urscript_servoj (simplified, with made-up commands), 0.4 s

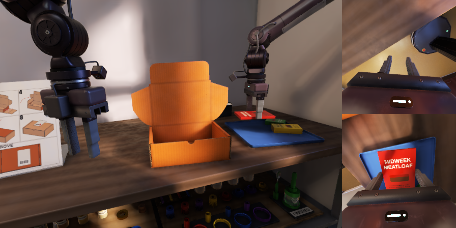R joints 53 57 -89 86 -58 -17 57, 420 -323 89, 0 0 -100, 84 -54 0, 90. L joints 31 69 -63 110 -67 -27 70, 337 309 141, 0 0 -100, -77 -64 0, 40. Torso joints 946. Base. Camera -44 323 293, 84 -48 -26, -50 -86 -5
right: servoj([0.9327, 0.9943, -1.5515, 1.5061, -1.0159, -0.2968, 0.9973])
right: rq_move(47)
left: servoj([0.5338, 1.2111, -1.0966, 1.9241, -1.1624, -0.4687, 1.2195])
left: rq_move(163)
set_torso([0.946])
set_base([0.000, 0.000, 0.0000])

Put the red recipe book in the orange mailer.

right: servoj([0.9380, 1.0173, -1.5740, 1.6775, -1.0433, -0.3700, 1.1017])
right: rq_move(58)
left: servoj([0.5336, 1.2134, -1.0961, 1.9264, -1.1626, -0.4680, 1.2204])
set_base([0.000, 0.000, -0.0004])
